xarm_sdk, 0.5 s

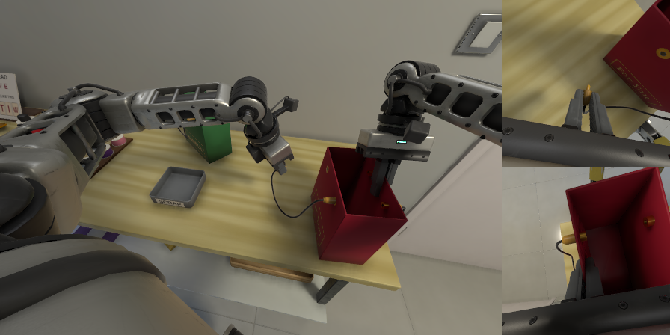R 477 -33 158, -37 -18 -91, -45 89 0, 3. L 447 181 136, 35 -20 -91, -50 -86 -1, 11. Base. Head 33 44. Camera 109 45 474, 61 40 -69, 55 -84 0
right.set_servo_cartesian([477.3, -33.1, 158.0, 180.0, -24.2, -153.5])
right.set_gripper_position(21)
left.set_servo_cartesian([447.0, 181.4, 136.4, -179.5, -23.9, -30.5])
left.set_gripper_position(88)
base.move(0.0, 0.0, 0.0)
head.move(33.2, 43.5)

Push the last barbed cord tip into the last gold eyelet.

right.set_servo_cartesian([477.3, -33.1, 158.6, 179.8, -24.2, -153.4])
right.set_gripper_position(0)
left.set_servo_cartesian([445.4, 154.3, 153.5, -179.9, -23.8, -51.3])
left.set_gripper_position(3)
head.move(33.1, 43.4)
